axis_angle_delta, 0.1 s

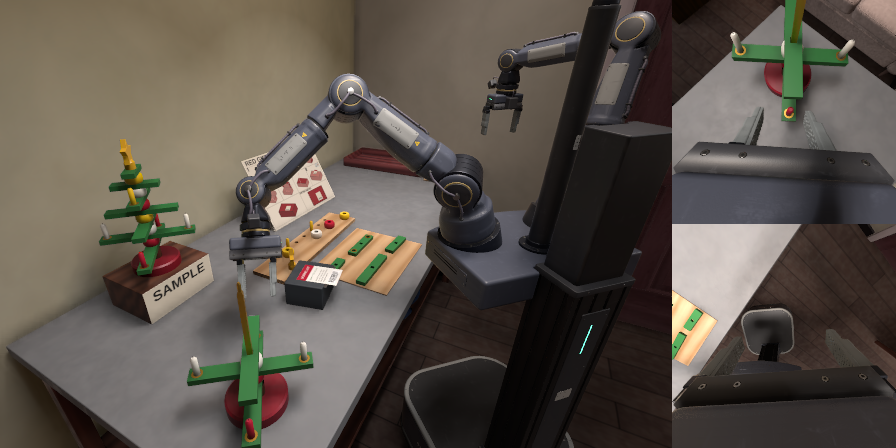R 407 -179 376, 0 0 -100, 0 -100 0, 110. L 3 715 169, -59 10 -80, 16 99 0, 53. Base. Camera -653 719 656, 86 -24 -45, -28 -96 -1

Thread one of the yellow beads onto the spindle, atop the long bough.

right position: 0.0 0.0 0.0; rotation: 0.94 0.34 -0.05 0.1
left position: 5.1 -1.6 -0.8; rotation: -0.21 0.48 -0.85 1.7
base: 0.0 0.0 0.0
